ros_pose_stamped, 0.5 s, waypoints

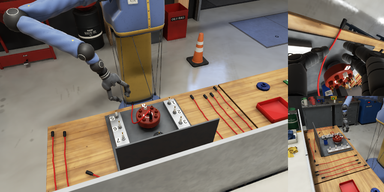R 623 -278 122, 12 42 -90, -30 88 37, 30, tips 0 -27 176, 15 26 178, -15 26 178. Base. Camera 1603 -412 1003, -72 20 -67, 30 95 -4
pose: {position: {x: 0.6226, y: -0.2782, z: 0.1222}, orientation: {x: -0.139, y: 0.965, z: 0.204, w: 0.091}}
gripper: {position: 0.0304}
thumb: {thumb_x: 0.0000, thumb_y: -0.0271, thumb_z: 0.1765}
index: {index_x: 0.0152, index_y: 0.0258, index_z: 0.1783}
middle: {middle_x: -0.0152, middle_y: 0.0258, middle_z: 0.1777}
base: {forward: 0.0000, left: 0.0000, turn_left: 0.000}

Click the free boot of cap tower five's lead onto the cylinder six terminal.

pose: {position: {x: 0.5765, y: -0.2358, z: 0.0662}, orientation: {x: -0.048, y: 0.974, z: 0.216, w: 0.042}}
gripper: {position: 0.0302}
thumb: {thumb_x: 0.0000, thumb_y: -0.0271, thumb_z: 0.1762}
index: {index_x: 0.0152, index_y: 0.0260, index_z: 0.1776}
middle: {middle_x: -0.0152, middle_y: 0.0259, middle_z: 0.1777}
base: {forward: 0.0000, left: 0.0000, turn_left: 0.001}
